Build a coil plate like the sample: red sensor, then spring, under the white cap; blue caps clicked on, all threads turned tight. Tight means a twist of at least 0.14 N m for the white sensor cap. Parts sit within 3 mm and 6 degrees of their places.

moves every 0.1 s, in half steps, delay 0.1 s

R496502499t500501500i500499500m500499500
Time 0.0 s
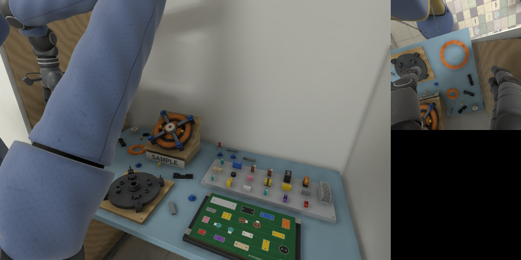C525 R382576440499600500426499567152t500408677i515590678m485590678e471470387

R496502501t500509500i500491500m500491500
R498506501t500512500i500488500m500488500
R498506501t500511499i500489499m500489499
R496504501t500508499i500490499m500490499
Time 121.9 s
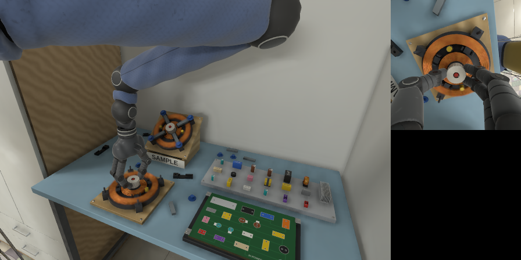C525 R448626413500600501424500434032t500471676i515525678m485526678e526491376

R496500499500596500500e537510417
R496502499499596498500
R496500499499596498500
R496500501500598500500e538512414
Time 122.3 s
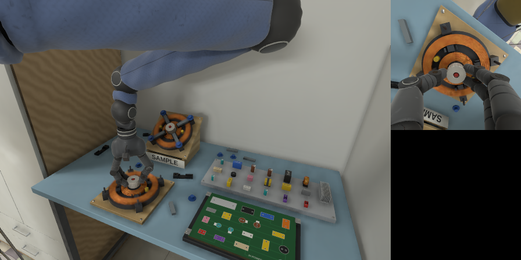C525 R448626413500600501400500501032t500471676i515525678m485525678e527493375

R496502501500598500500
R496502499500596500500
R496500499500596500500e538512414
R496500501500596500500
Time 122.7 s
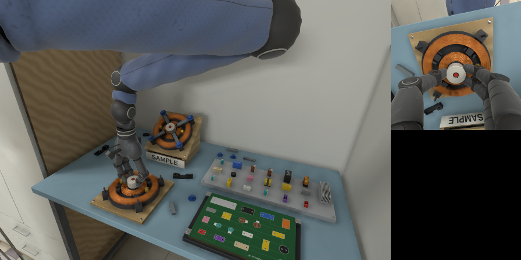C525 R448626413501600501426500567032t500470676i515525678m485525677e527496374

R494500502498596501500
R494500502498598501500e537512417
R494500502499594498500
R494500502499578498500
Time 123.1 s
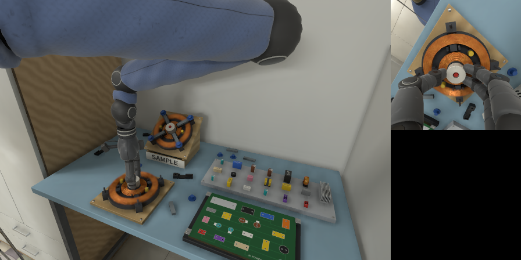C525 R448626413500600500489500599032t500470676i515525678m485525677e528498373

R494500502500558500500
R496500501500532500500
hold
hold
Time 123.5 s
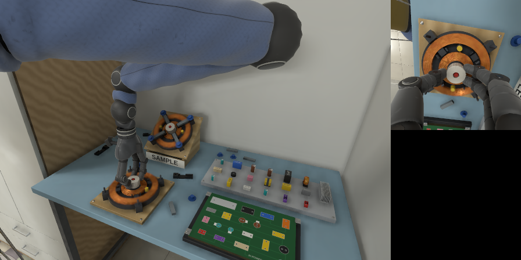C525 R448626413500600500533500594032t500470676i515525678m485525677e528501372

R494500502500478500500t500511497i500492498m500491498e533494424
R496500501500454500500t500504499i500497499m500497499
R496500501498430501500t500499500i500501500m500501500
R496502501498412501500t500498500i500502500m500502500e535488426
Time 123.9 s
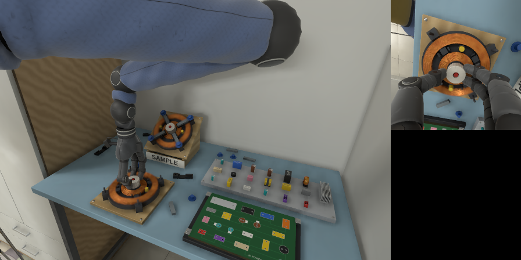C525 R448626413501600500518500598033t500470676i515525678m485525678e528499373

R496502501500404500500t500497500i500503500m500503500
R496500499500402500500t500496500i500504500m500504500
R498500501498404501500t500494500i500507500m500508500e538492421
R500502500498406501500t500496500i500506500m500506500
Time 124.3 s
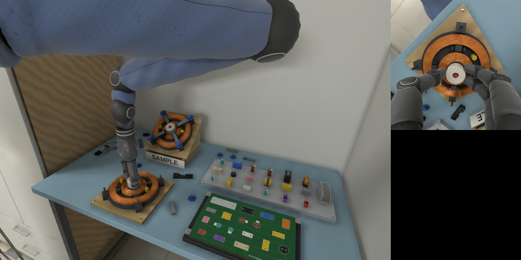C525 R448626413501600500451500587040t500466676i515529678m485529678e527497374

R498502501500406500500t500499500e538488421
R496502501500406500500i500502500
R497500503500406500500
R498502501498408501500e538492421
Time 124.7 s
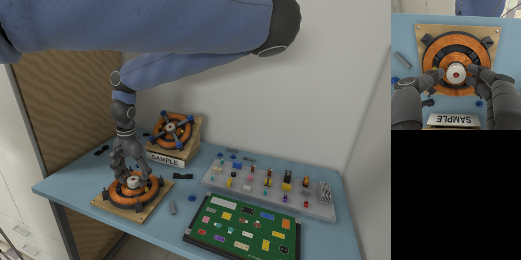C525 R448626413501600501406500534049t500463676i515534678m485534678e527495375

R498502501498408501500
R496500501500408500500
R496500501500406500500
R499500502500406500500
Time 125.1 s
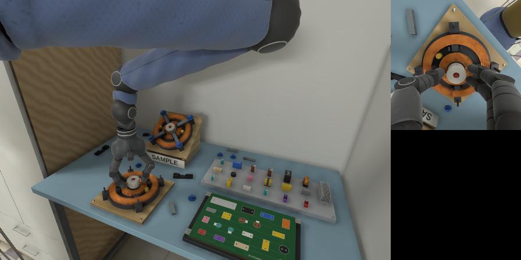C525 R448626413500600501406500466049t500463676i515535678m485535678e527493375

R497502503498408501500
R496502501498406501500
R496502501501404502500e533474432
R496500501501404502500
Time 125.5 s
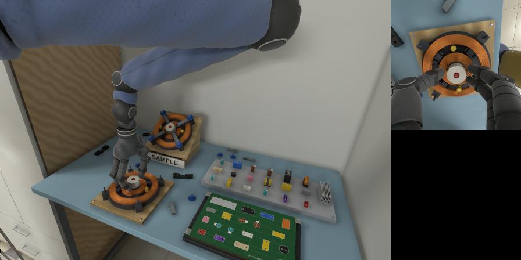C525 R448626414500600500451500413049t500463676i515535678m485535678e527492375

R494498502500402500500
R496502501500402500500e533490432
R499502502500402500500
R499500502498404501500
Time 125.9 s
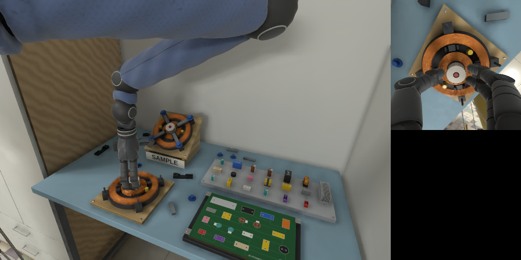C525 R448626414499600501522501402049t500463676i515535678m485535678e525486378

R496500499498404501500e533490432
R496500501500402500500
R496500501500402500500e535488432
R496500501500402500500
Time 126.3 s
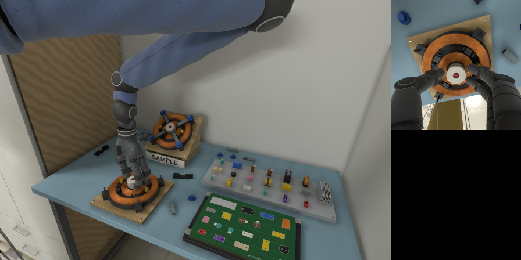C525 R448626414499600500581500442049t500463676i515535678m485535678e524484380

R496502501498402501500e535490434
R496502499498402501500e535488434
R496500501498402501500
R496502501500408500500
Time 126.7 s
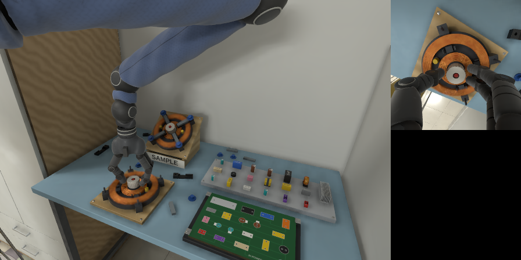C525 R448626414500600499599500511049t500463676i515535678m485535678e522480383

R496500501501424502500e548518414
R498500501500444500500e553528408
R500502500500472500500
hold
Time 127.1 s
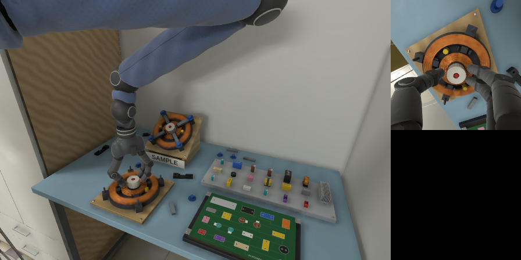C525 R448626414500600500577500563049t500463676i515535678m485535678e523481382

hold
Ri500499500
Rt500505500i500495500m500495500
hold
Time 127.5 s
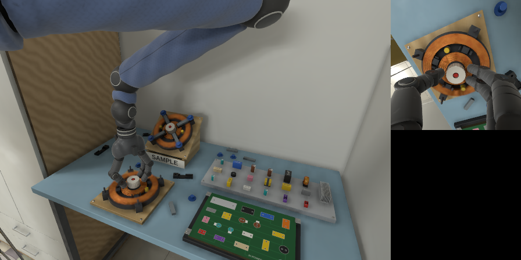C525 R448626414500600500575500566049t500463676i515535678m485535678e523482382

Rt500505500i500495500
Rt500505500i500495500m500495500
Rt500505500i500495500m500495500
Rt500499500i500495500
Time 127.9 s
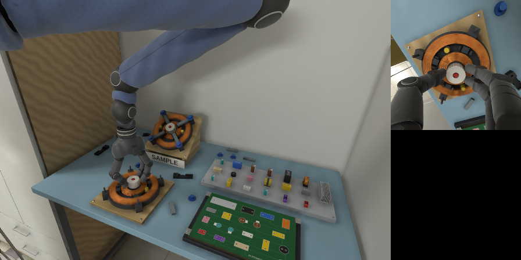C525 R448626413500600500575500566038t500469677i515529678m485529678e523482382

Ri500495500m500499500
Rt500505498i500498499m500498499
Rt500513497i500495498m500494498
Rt500516495i500492497m500491497
R496500501500512500500t500512497i500493498m500493498
